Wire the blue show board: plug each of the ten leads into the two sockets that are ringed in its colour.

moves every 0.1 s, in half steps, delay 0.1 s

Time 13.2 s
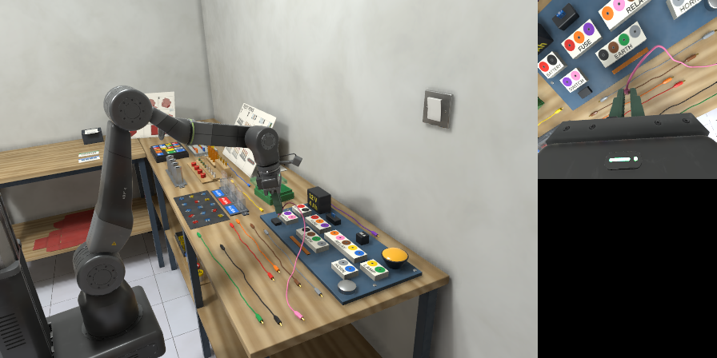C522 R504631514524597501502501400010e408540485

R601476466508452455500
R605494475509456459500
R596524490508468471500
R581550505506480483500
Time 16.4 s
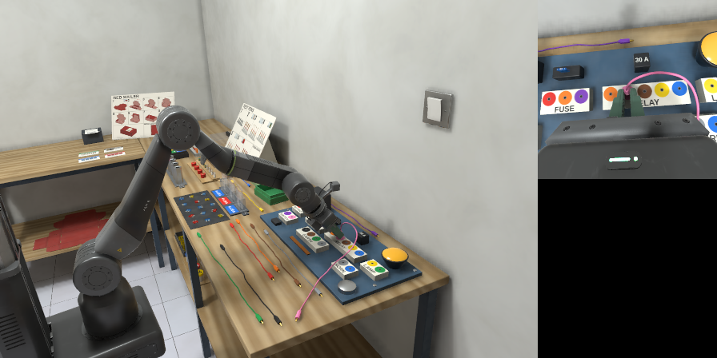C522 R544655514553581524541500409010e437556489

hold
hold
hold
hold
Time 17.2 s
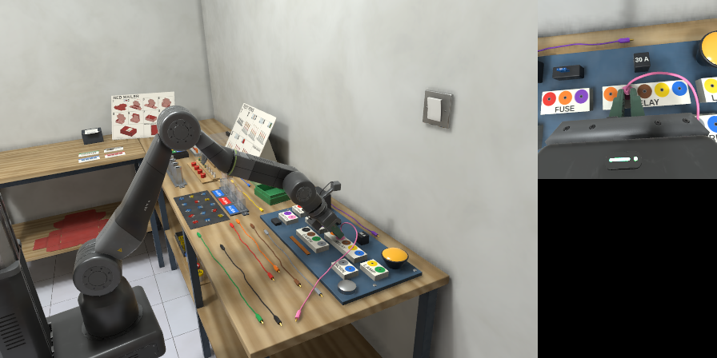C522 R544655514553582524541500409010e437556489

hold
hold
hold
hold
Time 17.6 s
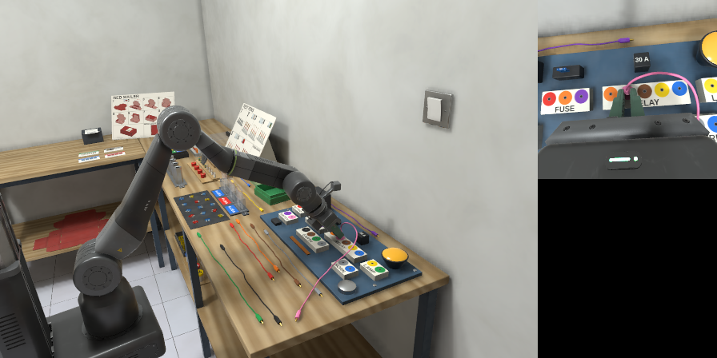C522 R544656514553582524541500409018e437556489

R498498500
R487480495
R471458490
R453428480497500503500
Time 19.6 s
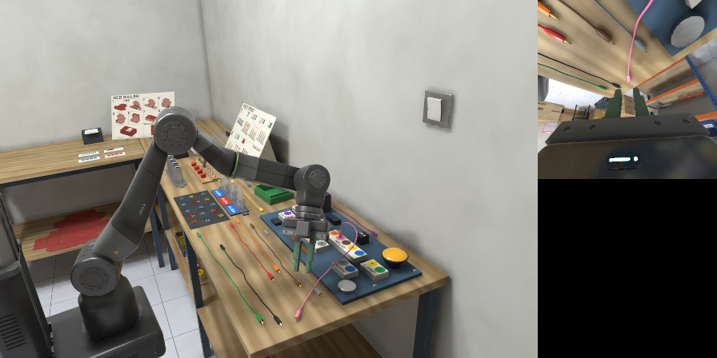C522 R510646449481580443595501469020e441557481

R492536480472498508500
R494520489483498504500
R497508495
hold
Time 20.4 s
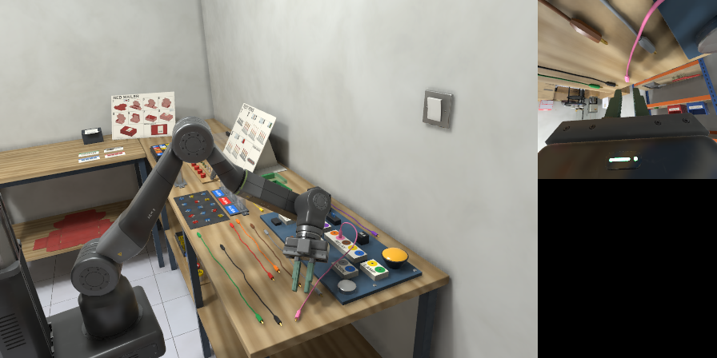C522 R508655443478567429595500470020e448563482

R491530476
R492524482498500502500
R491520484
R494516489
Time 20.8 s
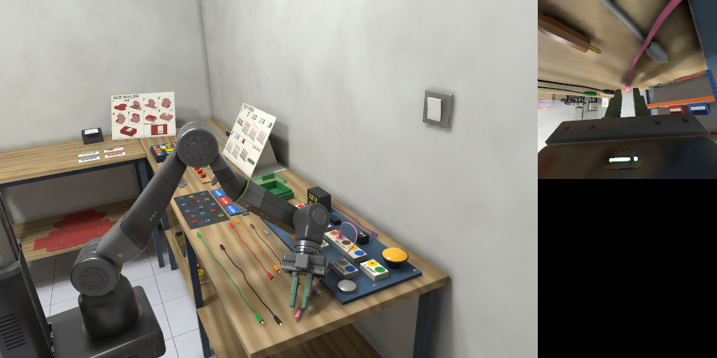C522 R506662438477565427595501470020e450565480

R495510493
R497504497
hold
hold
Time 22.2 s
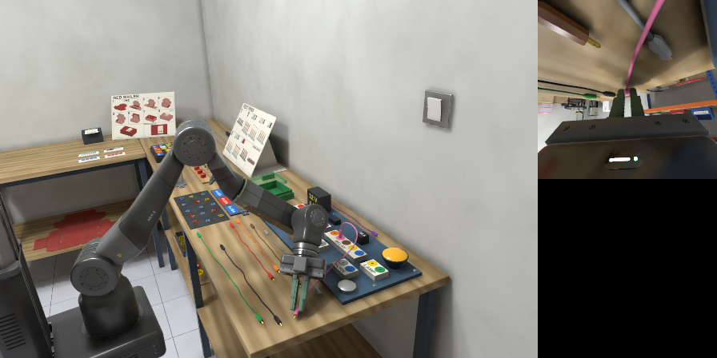C522 R505659440479575437595500469010e444559478

R486434593560508478500
R486440616558510480500
R485450630553512481500
R486454634551512480500
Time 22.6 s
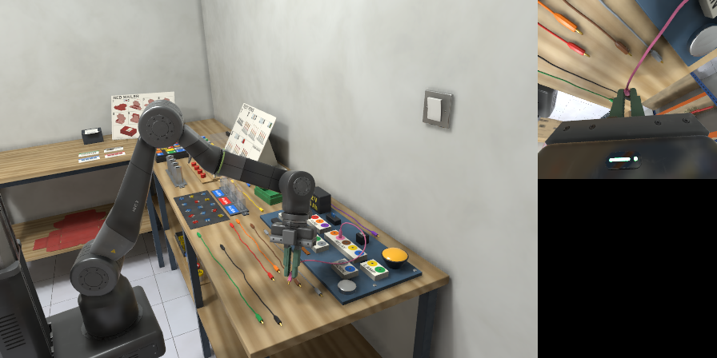C522 R503647462490596474593499462010e427547477

R483456636549514480500
R483456636547514479500
R483456636548512477500
R484456634548512476500
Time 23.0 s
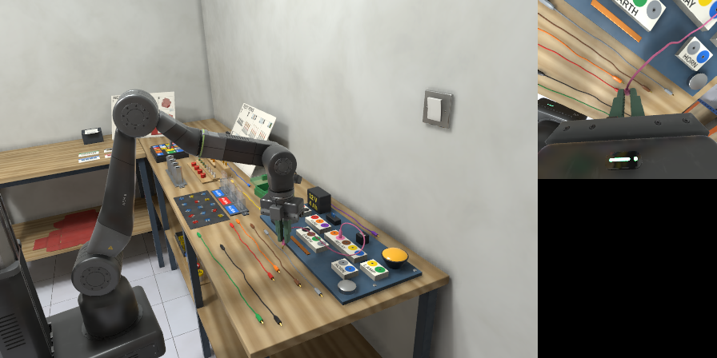C522 R500638491505600509589500454010e413541478

R484458634548512476500
R484458634546512475500
R488466632542512474500
R494478632540512474500
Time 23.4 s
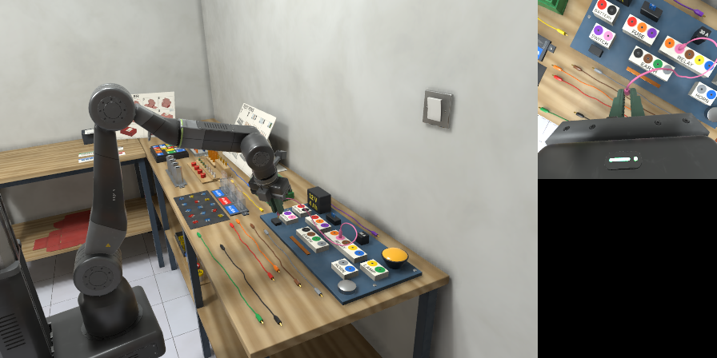C522 R497629519525589538584500446010e400537478

R505502622533510478500
R517528602521506486500
R528550582512502492500
R532558562
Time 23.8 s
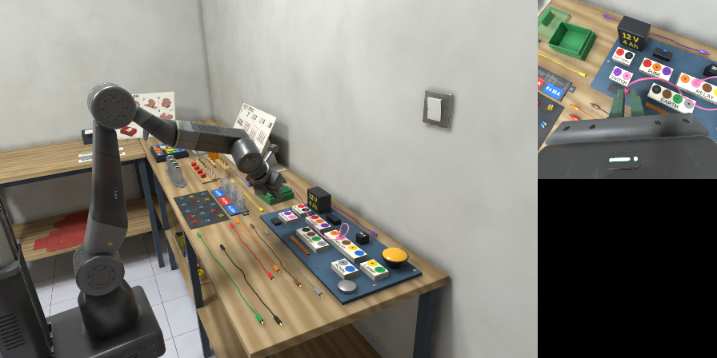C522 R500633541537578551581500442010e404539484

R529560547502500498500
R525554536
R518548528
R514540521
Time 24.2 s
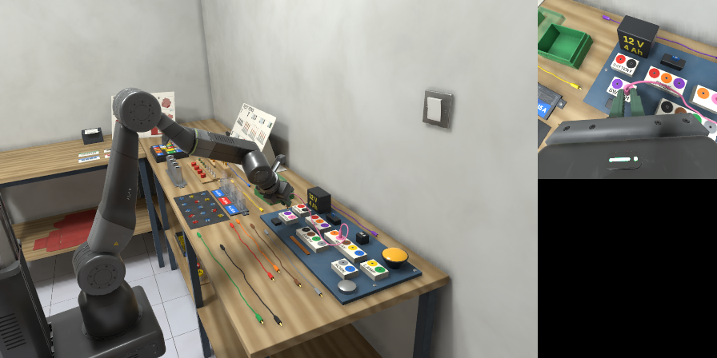C522 R506645550537577552581500442010e414544492

R509530516
R506522511
R505514507
hold
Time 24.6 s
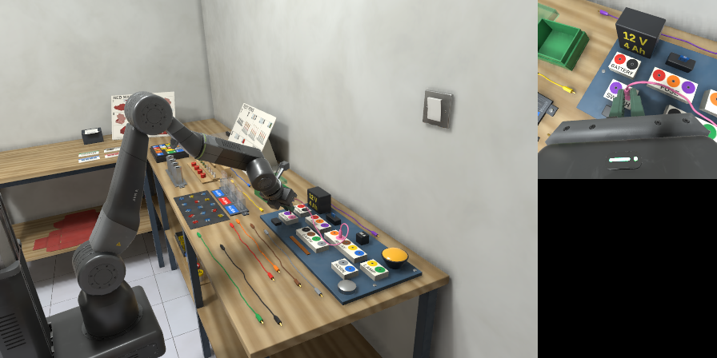C522 R508651552537577552581500442010e418547495

hold
hold
hold
R498504498
R501508496
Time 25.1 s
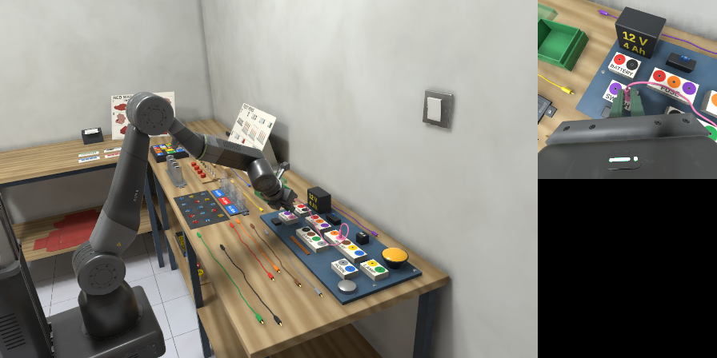C522 R508651552537577552581500442010e419547495

R501510496
R500510498
R498516498
R498520500
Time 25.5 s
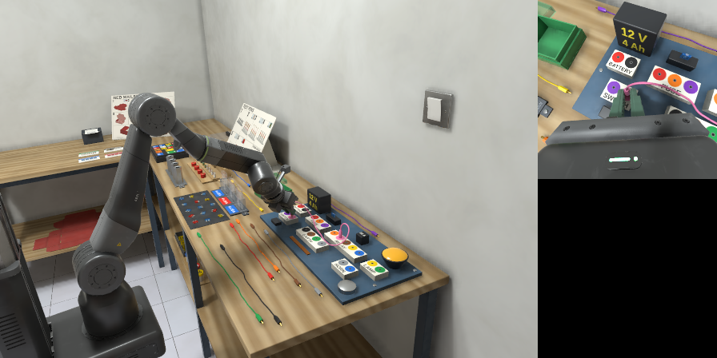C522 R508654552537577552581500442010e420548496

R498526500
R498528500
R498524498
hold
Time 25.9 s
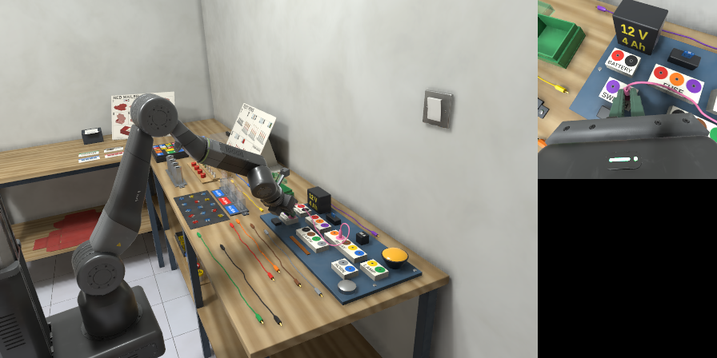C522 R508655552538575553581500442010e421548496

R498514498
R498504498
R498502500
hold
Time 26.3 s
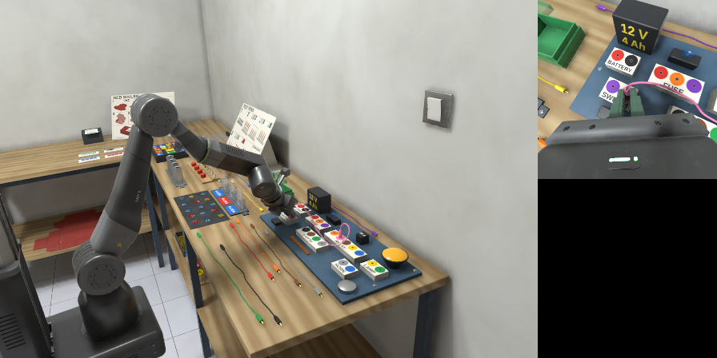C522 R508655552537577552581500442010e421548496

hold
R498498498500500500500
hold
hold
hold
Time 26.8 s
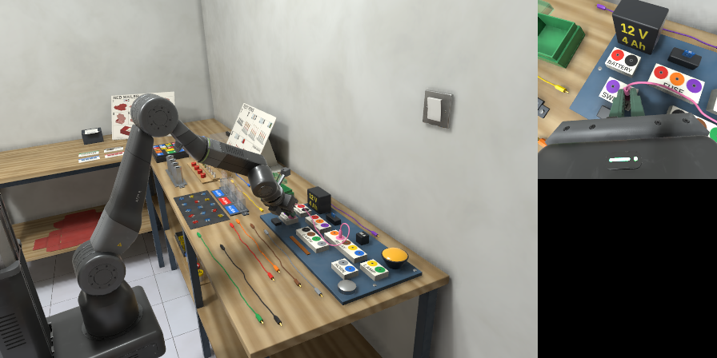C522 R508655552537577552581500442010e421548496

R498498500500500500510
hold
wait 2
R495492493
R483472482498500502500
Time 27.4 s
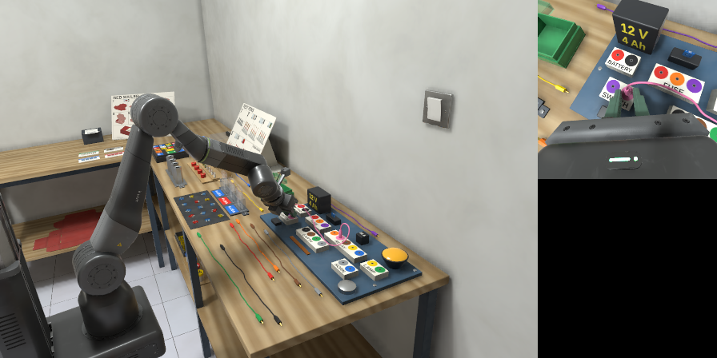C522 R508655552537577552581500442020e420548496

R471448465495502503500
R460422448493502505500
R452410437490506508500
R445410431483514515500
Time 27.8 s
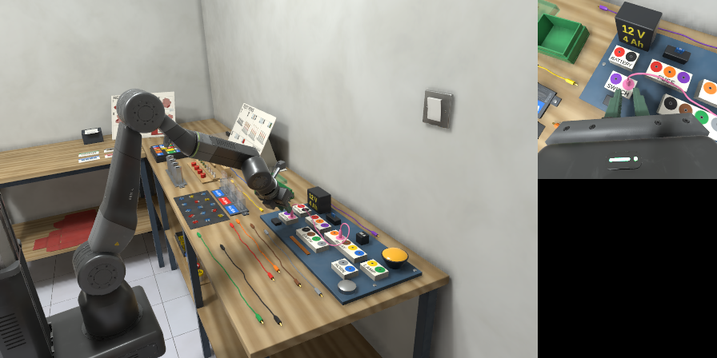C522 R502643544536580549581500441020e407540487

R444426437477526520500
R447458450474544525500
R453486463476556528500
R459502473478560528500
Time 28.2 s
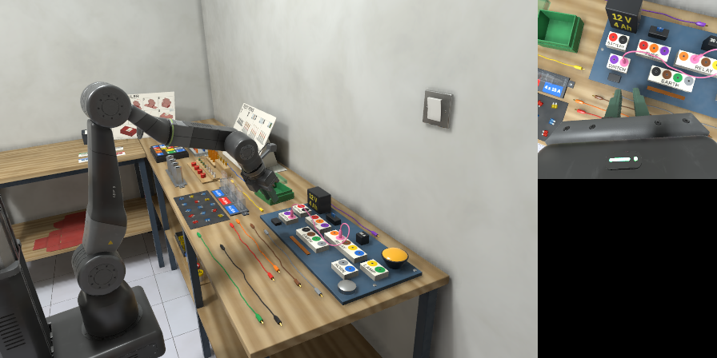C522 R491630532531591527564501423020e396537482

R460508477482562529500
R462512478487562530500
R462512478491562531500
R462510478495562532500
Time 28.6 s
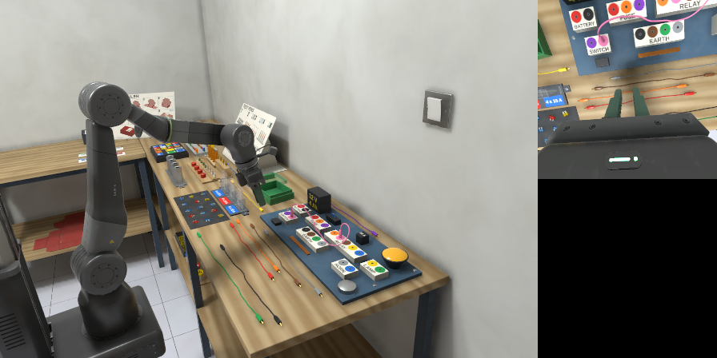C522 R482632527518598505524501403020e397537485

R460510477497560534500
R460510477501560533500
R460510477505562532500
R462510478510562531500
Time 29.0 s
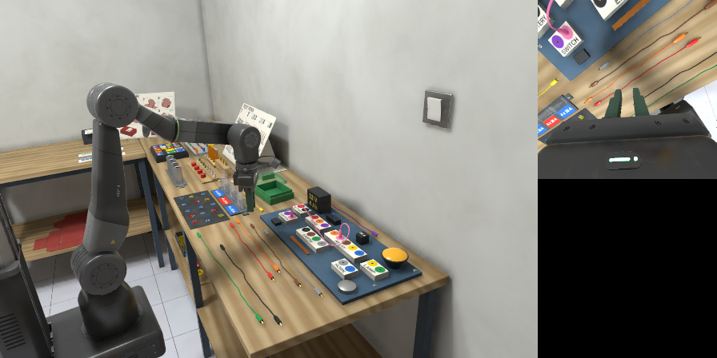C522 R474634522495600501479500402020e400538485

R462510478514560532500
R462510478516560530500
R460512477519560527500
R460516477525558526500
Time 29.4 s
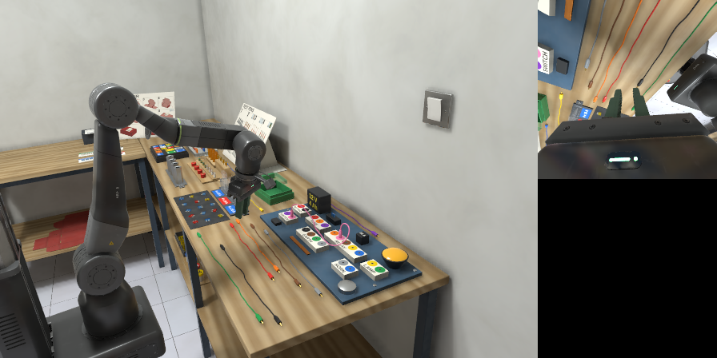C522 R466637518477596518438500422020e401538480

R460524477531552527500
R464538478538540531500
R467550481541526529500
R475554484540514525500
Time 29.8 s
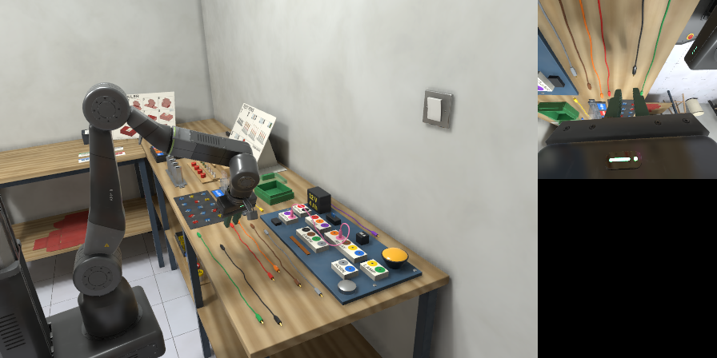C522 R458643513469581549415500447020e405538475

R480548490535506520500
R485536493527502516500
R491524494518500510500
R495512497
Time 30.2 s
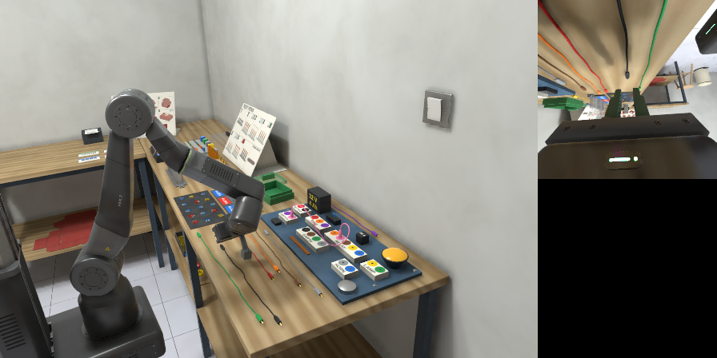C522 R455653511462563568413500451020e419543473

hold
hold
hold
R493514513502504502500
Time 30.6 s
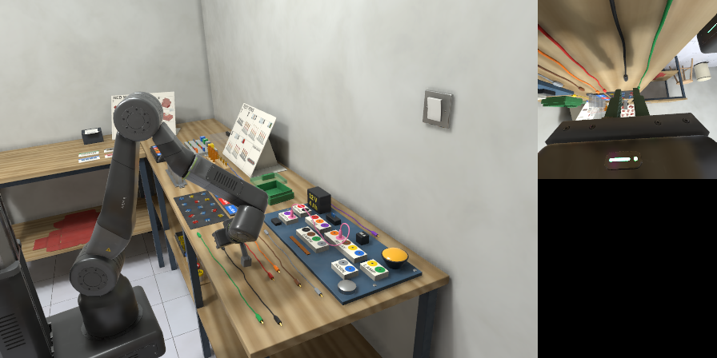C522 R454654511461561569413500451020e419543473

R486530526503506503500
R485534530503504503500
R487528524503504503500
R488524518
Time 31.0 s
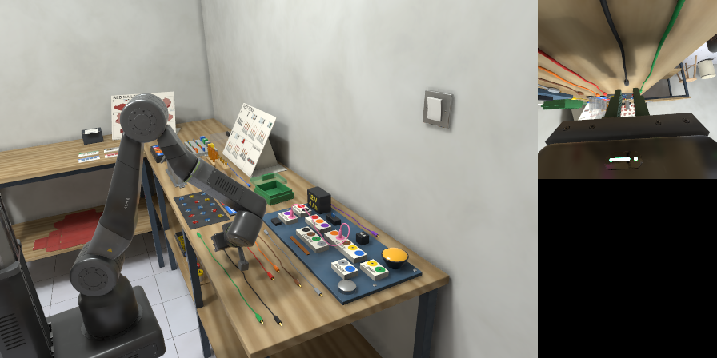C522 R452659515462559571411499454020e424546475

R491520514502502500500
R493514513
R494510509
hold
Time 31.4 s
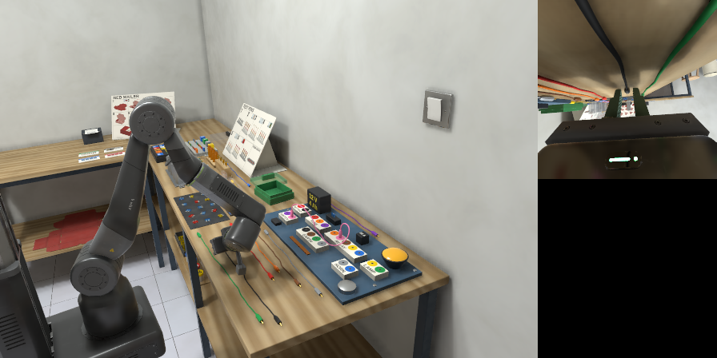C522 R451663518463558573411499455020e427547477

hold
R498502502500500500480
hold
hold
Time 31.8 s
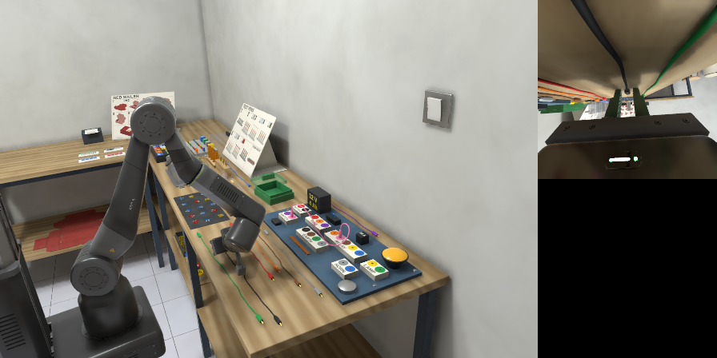C522 R451663519463558573411500455010e427547477

hold
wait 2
R498492502493498496500
R500474500482496490500
R510456502469490481500
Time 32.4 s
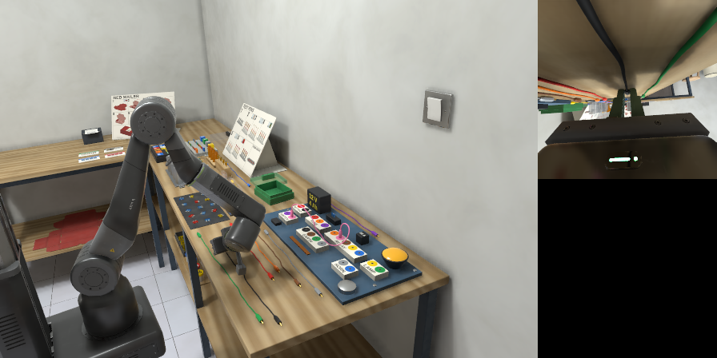C522 R451662519463561571411500454010e422545478

R523442505456482474500
R539438508449474469500
R553442511452466465500
R558450514458460465500
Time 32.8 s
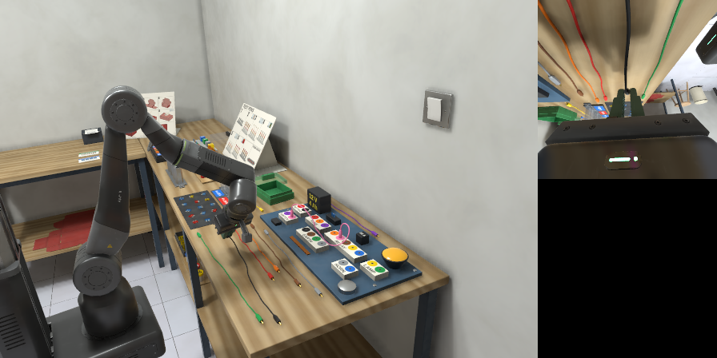C522 R457651520470586542419500441010e405539481

R562454515463458463500
R563456513466456460500
R563456513468456458500
R563456513473456455500
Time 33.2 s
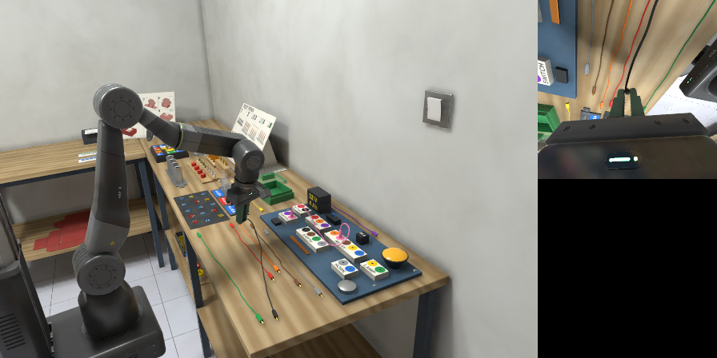C522 R471641523488599509442500419010e402539486

R563456511475456454500
R563456511480456451500
R565456514484456450500
R569462513489456448500
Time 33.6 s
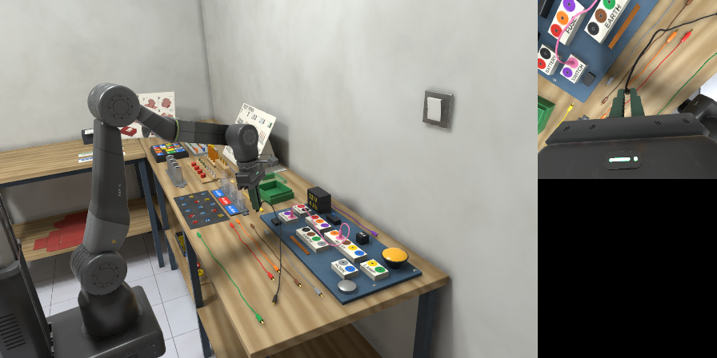C522 R484631526521597493471500404010e398538487

R576474510492458449500
R578500508497464456500
R578532507498476471500
R573556503499486484500
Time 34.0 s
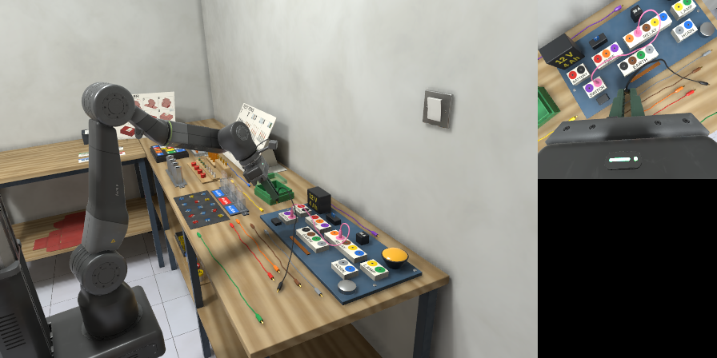C522 R500628529553585499499500400010e400539488

R561566501502494492500
R547564498
R535558497
R528548496
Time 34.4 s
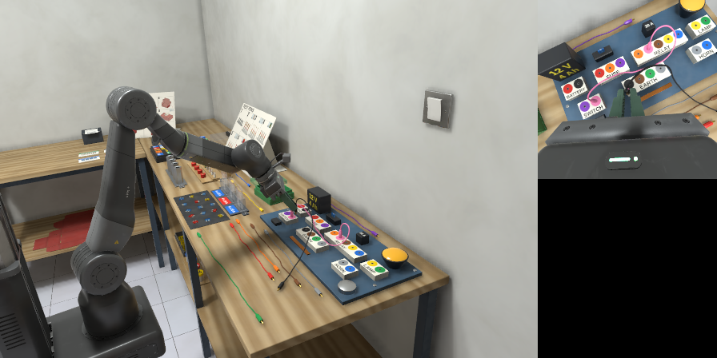C522 R513641530557582502503500400010e412544495

R521540496
R517532497
R513524499
R506514499
